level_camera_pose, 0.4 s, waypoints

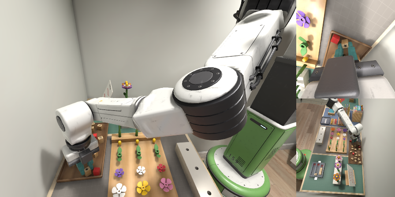R -185 473 301, 0 100 0, -73 0 -69, 19. Base. Camera 508, 4 49 87, 100 -8 0
R454618325500600500427500431019 B500500500

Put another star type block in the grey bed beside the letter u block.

R455587332500600500414500448013
